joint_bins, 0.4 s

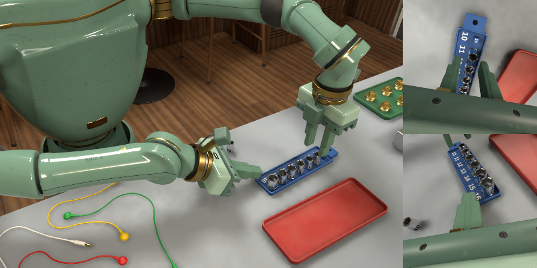R joints 96 12 -87 81 -102 30 -18, 631 155 24, 26 85 -46, 96 -29 0, 0. L joints 113 38 -85 68 130 -119 -21, 667 288 55, 1 0 -100, 100 -4 1, 29. Torso joints 135. Camera 1001 -233 575, -62 44 -65, 58 82 0

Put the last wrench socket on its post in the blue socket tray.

128 128 128 128 128 128 128 0 145 135 118 193 148 128 186 66 128
